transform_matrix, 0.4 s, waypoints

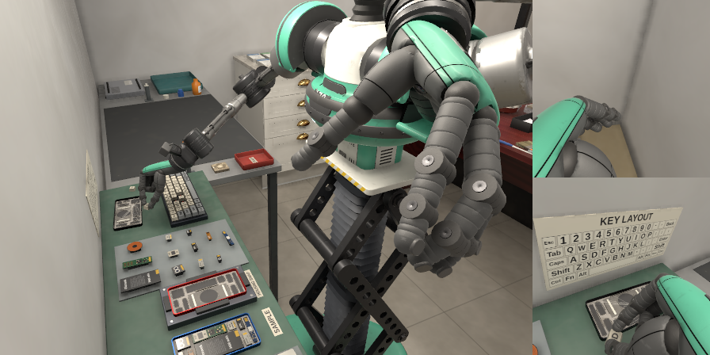R 485 -251 73, 40 22 -89, 62 -78 9, 3, tips 15 33 125, 16 57 126, 6 45 66, -10 42 59, -22 40 53. L 376 497 500, 73 6 -68, 4 -100 -5, 96, tips 15 12 123, 21 -106 124, 4 -106 125, -13 -107 122, -28 -104 102. Base. Camera 504 666 626, -33 -81 -49, -92 38 -2
right matrix: 0.673 0.623 0.398 0.485 0.589 -0.777 0.220 -0.251 0.446 0.087 -0.891 0.073; gripper: 0.003; thumb: 0.015 0.033 0.125; index: 0.016 0.057 0.126; middle: 0.006 0.045 0.066; ring: -0.010 0.042 0.059; little: -0.022 0.040 0.053
left matrix: 0.683 0.039 0.730 0.376 -0.006 -0.998 0.059 0.497 0.731 -0.045 -0.681 0.500; gripper: 0.096; thumb: 0.015 0.012 0.123; index: 0.021 -0.106 0.124; middle: 0.004 -0.106 0.125; ring: -0.013 -0.107 0.122; little: -0.028 -0.104 0.102
base: 0.000 0.000 0.000

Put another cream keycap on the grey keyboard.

right matrix: 0.821 0.358 0.445 0.435 0.359 -0.929 0.085 -0.271 0.444 0.090 -0.891 0.072; gripper: 0.000; thumb: 0.016 0.042 0.122; index: 0.017 0.050 0.123; ring: -0.010 0.042 0.058; little: -0.021 0.041 0.052
left matrix: 0.683 0.039 0.730 0.376 -0.006 -0.998 0.060 0.497 0.731 -0.045 -0.681 0.500
